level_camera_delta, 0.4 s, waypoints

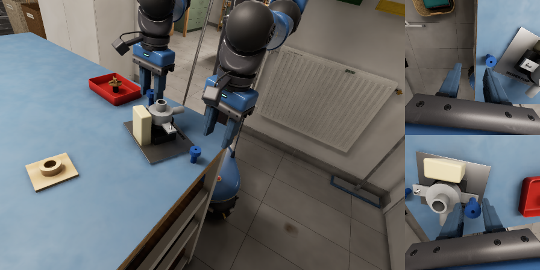R -84 307 551, 0 100 0, -83 0 55, 36. L 87 297 392, -1 100 0, -76 -1 66, 42. Base. Camera 418, 11 61 79, 98 -17 0

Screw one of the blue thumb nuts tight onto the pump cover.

R500500500500465500482 L500500500 B500500500
